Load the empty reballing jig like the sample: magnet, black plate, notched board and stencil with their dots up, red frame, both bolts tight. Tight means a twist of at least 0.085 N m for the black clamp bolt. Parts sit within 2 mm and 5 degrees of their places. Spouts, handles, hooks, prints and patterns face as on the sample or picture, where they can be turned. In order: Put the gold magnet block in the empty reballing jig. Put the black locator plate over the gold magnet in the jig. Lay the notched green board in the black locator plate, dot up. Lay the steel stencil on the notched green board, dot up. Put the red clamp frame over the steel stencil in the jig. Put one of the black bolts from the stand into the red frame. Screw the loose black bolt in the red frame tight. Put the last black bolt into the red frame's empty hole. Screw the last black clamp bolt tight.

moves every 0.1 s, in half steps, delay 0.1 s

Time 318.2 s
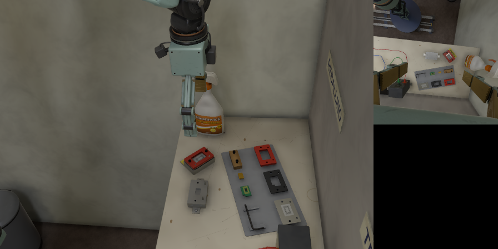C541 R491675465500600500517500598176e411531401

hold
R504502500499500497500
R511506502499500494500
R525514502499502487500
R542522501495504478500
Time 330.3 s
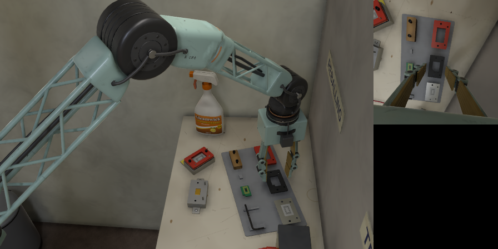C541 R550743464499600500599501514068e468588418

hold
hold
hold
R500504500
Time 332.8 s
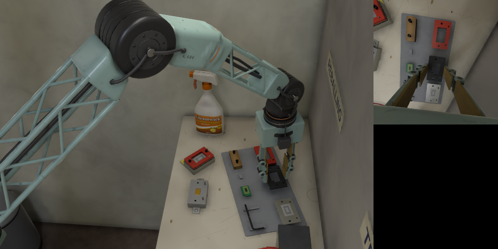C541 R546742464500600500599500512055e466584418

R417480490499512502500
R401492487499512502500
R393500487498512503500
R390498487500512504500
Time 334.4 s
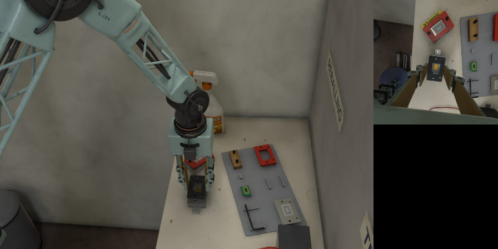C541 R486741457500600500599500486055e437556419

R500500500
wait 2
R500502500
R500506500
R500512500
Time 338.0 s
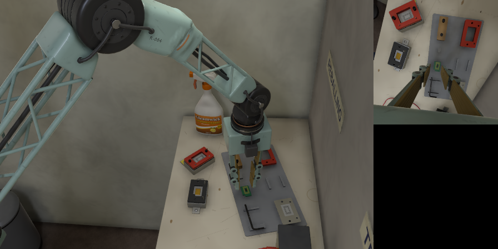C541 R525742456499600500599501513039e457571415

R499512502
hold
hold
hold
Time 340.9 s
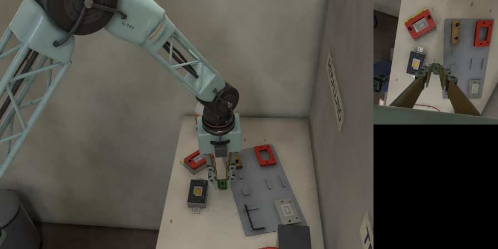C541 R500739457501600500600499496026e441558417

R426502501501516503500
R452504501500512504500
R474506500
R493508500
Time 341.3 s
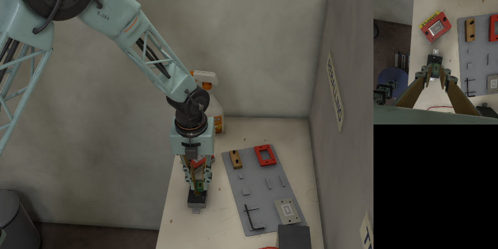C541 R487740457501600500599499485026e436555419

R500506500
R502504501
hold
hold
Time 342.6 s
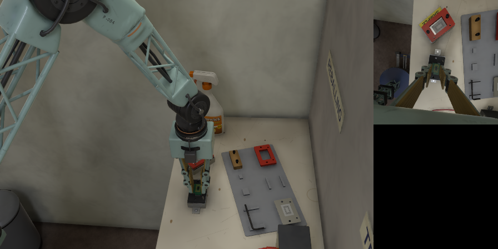C541 R486744457500600500599500485026e439558420

hold
R500502500
hold
hold
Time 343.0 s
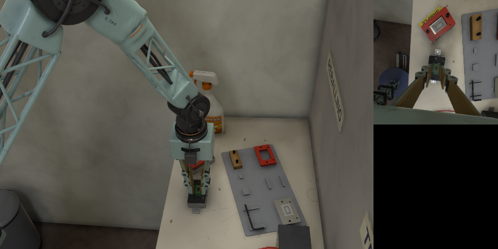C541 R486745457500600500599500485026e439558421

hold
R500500500500500500506
hold
hold
hold
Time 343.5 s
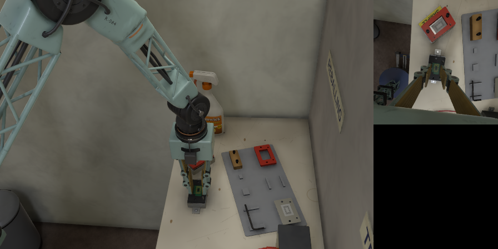C541 R486745457500600500599500485032e439558421

hold
R500496500
R500490500
R503478499
R509470496500500500509
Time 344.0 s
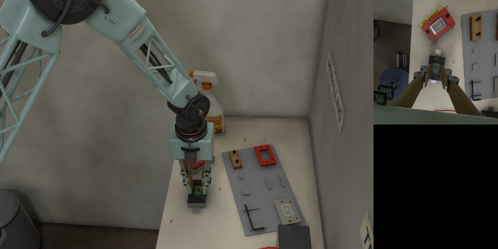C541 R486744457500600500599500485032e438557420

R528474489500496500500
R550488484500494500522
R573498478500492500500
R589500471500490500525
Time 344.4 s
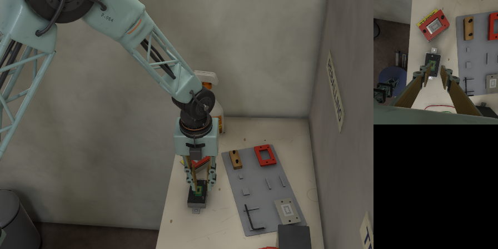C541 R494739454500600500599500488048e442557415

R599500468500488500500
R601500467499488497500
R600500469499488497500
R600500469499488497500
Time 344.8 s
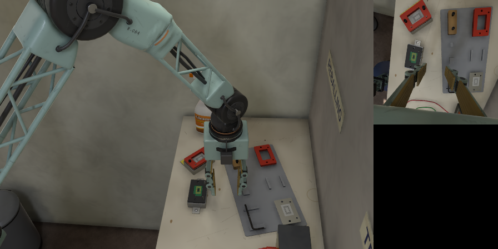C541 R514739448499600500600501497066e452563410

R601502467499488497500
R600502466500488496500
R600500466500488496500
R597502469500490496500
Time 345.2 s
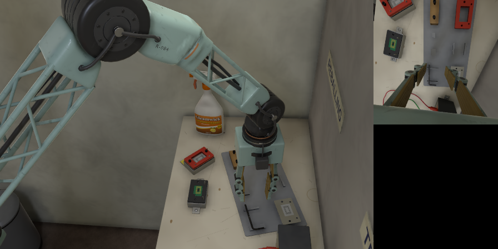C541 R538739440498600500600502507066e463572404

R585504473500490496500
R570508478499490494500
R545520486
R523528493
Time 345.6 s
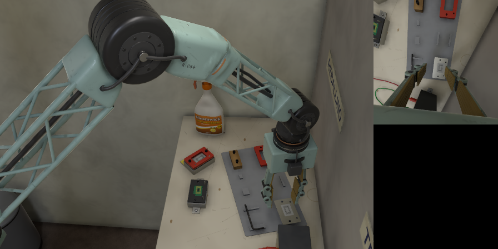C541 R552740436499600500599501513066e471580401

R507526497499500497500
R502516501
hold
hold
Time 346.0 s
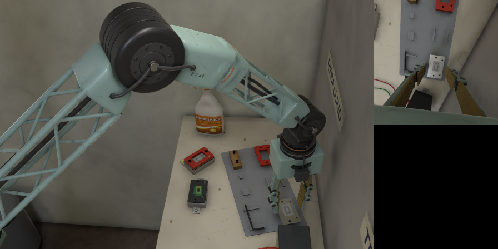C541 R554745435499600500599501513066e472582401

hold
hold
R500504500
R500508500
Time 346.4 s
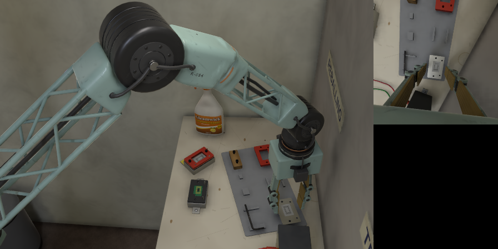C541 R554745435500600500599500513066e472582401

R498514499
R498518499
R500518500
R500518500
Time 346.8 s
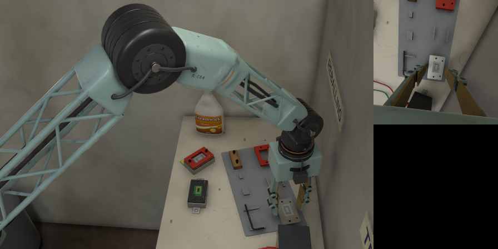C541 R553748435500600500599500513066e473584402

R500512500
hold
hold
R500498500500500500487
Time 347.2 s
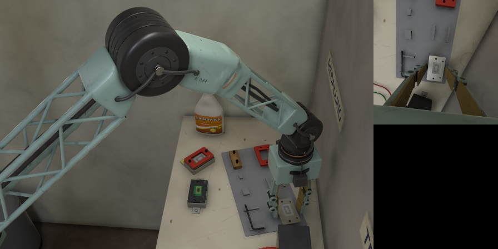C541 R553750435500600500599500513066e474585402

R500500500
hold
hold
R500500500
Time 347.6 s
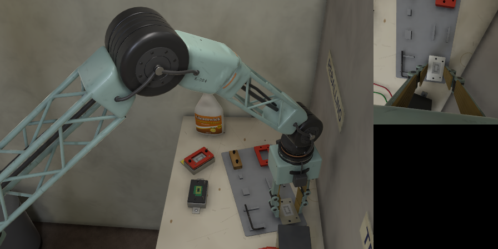C541 R553750435500600500599500513055e474585402

R500496500
R500488500
R497472501
R491462504
R470458510500504500500
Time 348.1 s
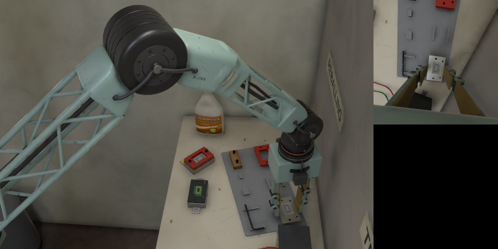C541 R553746435500600500599500513055e472581402

R449462517500506500500
R426472524500510500500
R411488529500510500500
R401498532499510502500
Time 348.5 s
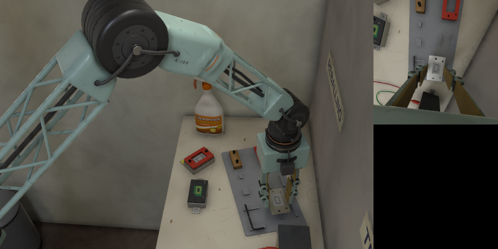C541 R541739439501600500600499508055e462571404

R401498532498512503500
R401498532500512504500
R400500531500512504500
R401500532501510503500
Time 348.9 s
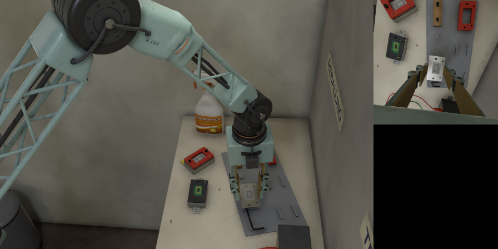C541 R520739446501600500600499500055e452563410

R400500534501510503500
R401500532500512504500
R403500531500512504500
R416500528500510504500
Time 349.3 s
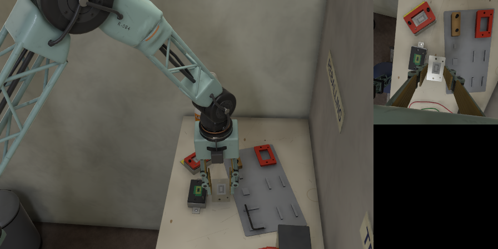C541 R497739453502600500600498490055e441557415

R430500522501508503500
R455504514
R479508508501502506500
R493506503
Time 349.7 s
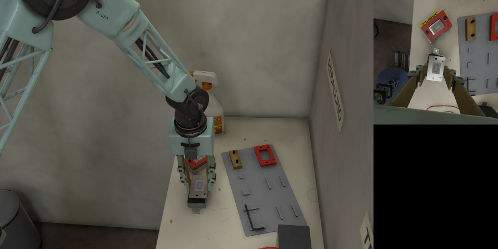C541 R486740456502600500599498487055e436555419

R500506500
hold
hold
hold
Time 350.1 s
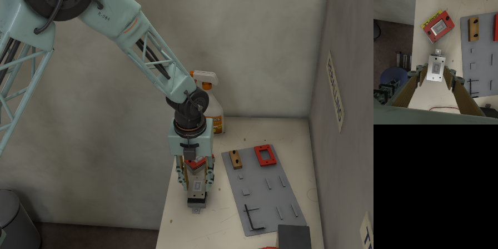C541 R486741456500600500599500486055e437556419

hold
R500502500
R500506500
R500510500
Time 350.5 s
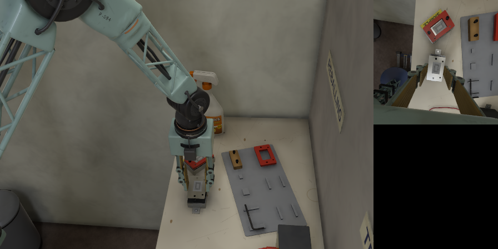C541 R486741457499600500599501486055e438556419

R500512500
R500514500
R500514500
R500510500
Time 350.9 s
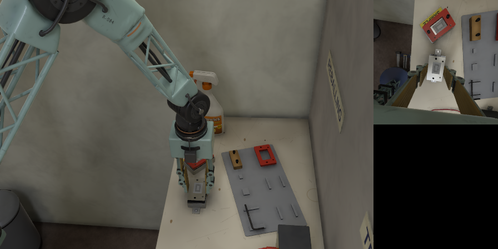C541 R486744456499600500599501486055e439558420

R500506500
R500504500
R500504500
hold
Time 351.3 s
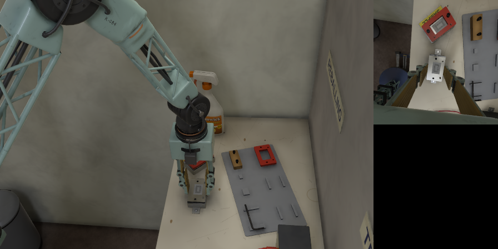C541 R486745457500600500599500486055e439558420

hold
R500502500500500500507
hold
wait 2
R500496500
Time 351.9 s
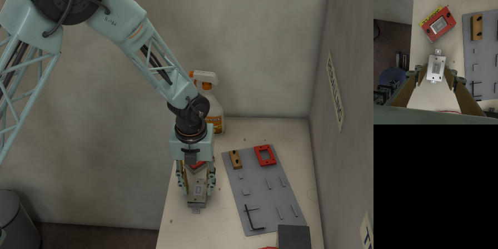C541 R486745457500600500599500486062e440558420

R500492500
R502482501
R503472502
R515472510500498500503
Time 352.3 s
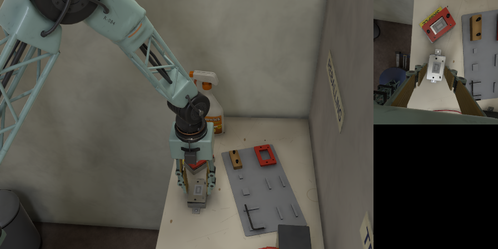C541 R486742457500600500599500486062e438556419

R532482520500496500500
R555494532500492500506
R574498544500490500500
R586500552500490500500
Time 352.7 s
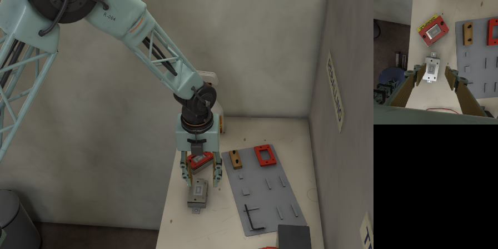C541 R495739462500600500600500490068e441560421

R588502556501488498500
R588500556501488498500
R589500554502488497500
R591502555502488497500
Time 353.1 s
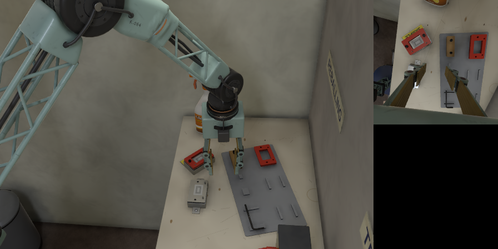C541 R513739473498600499600502499068e450571425

R589502554502490497500
R590502557503490495500
R588502556503488495500
R581502551503488495500
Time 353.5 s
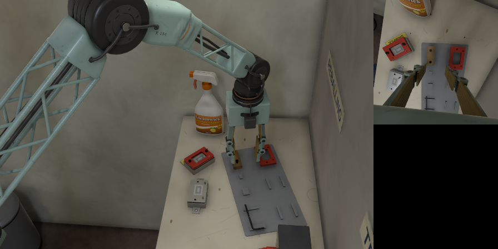C541 R534739486498600499600502508068e458585430

R572504543503490495500
R553510531503494495500
R530518519502496497500
R514520509
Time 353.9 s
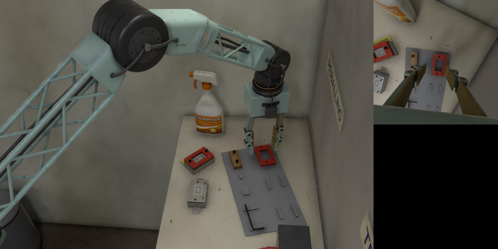C541 R545740492498600499599502513068e464596434

R503516502
R500508500
R500504500
hold
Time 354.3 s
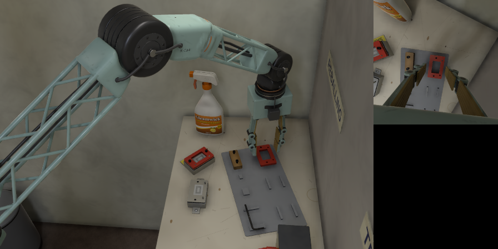C541 R546743493499600500599501514068e464597434

hold
R500504500
R500508500
R500514500
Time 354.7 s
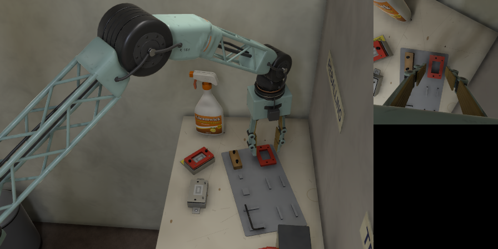C541 R546743493499600500599501514068e464597434

R500520500
R500522500
R500518500
R500510500
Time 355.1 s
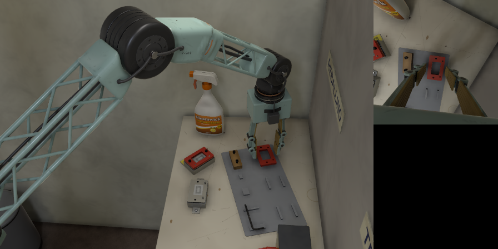C541 R546748493499600500599501513068e465600435

hold
R500502500
R500500500501500498483
hold
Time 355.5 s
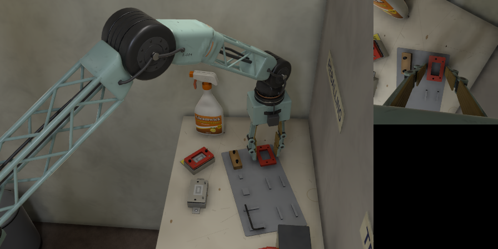C541 R546748493500600500599500513068e465600435

hold
hold
hold
R500496500
R500488500
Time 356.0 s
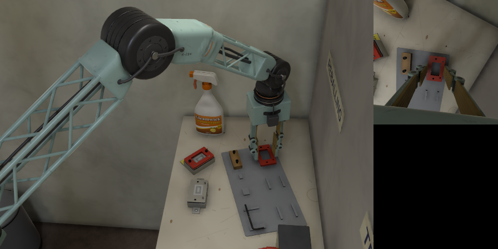C541 R546748493500600500599500513055e465599435

R497474498
R492462495
R476458485499504502500
R455464474499508502500
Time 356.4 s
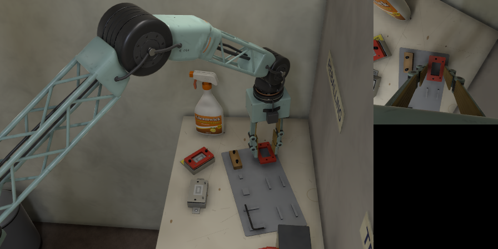C541 R544743492501600501599499513055e463593433

R435478461499510502500
R419488452499510502500
R413498447498510503500
R411498446498510503500
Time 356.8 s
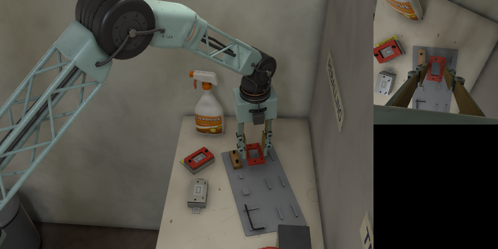C541 R528739482502600502600498505055e454578428

R409500445497512505500
R409500445497512505500
R411500446497512505500
R413498447497510505500
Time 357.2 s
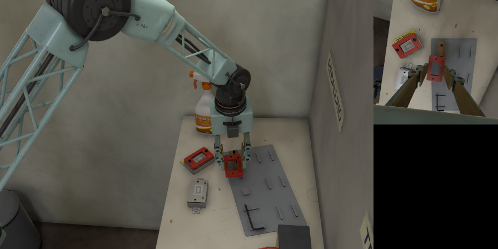C541 R512739472502600502600498498055e446565423

R413498447497510505500
R412500449497512505500
R423500454498510503500
R438502463498508503500
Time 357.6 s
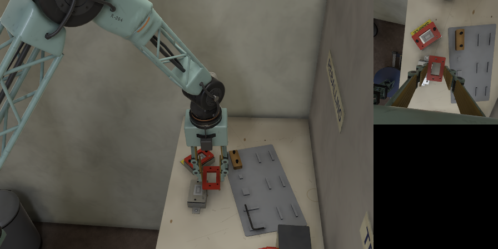C541 R493739461501600501599499489055e438556419

R463504477498506503500
R483508489
R495506497
R500506500
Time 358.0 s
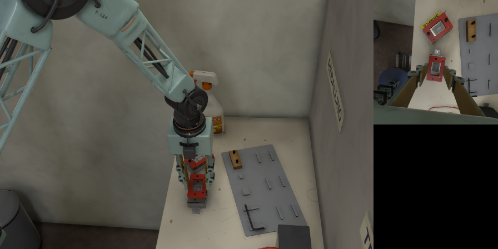C541 R486740457501600500599500486055e436555418

hold
hold
hold
R500502500
R500504500
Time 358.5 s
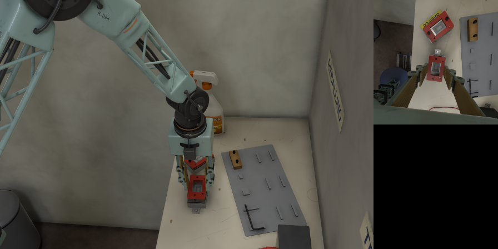C541 R486740457500600500599500486055e437555419

R500508500
R498510499
R500512500
R500512500
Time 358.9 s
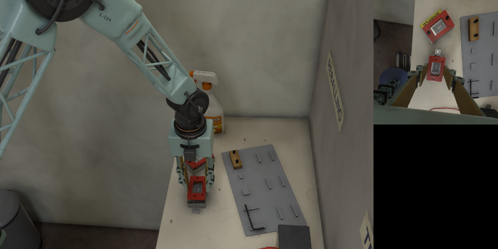C541 R486742457500600500599500486055e438556419

R500510500
R500506500
R500502500
R500502500
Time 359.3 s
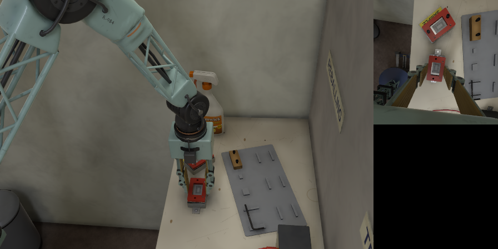C541 R486744457500600500599500486055e439558420

hold
hold
R500500500499500502510
R500500500499500502507
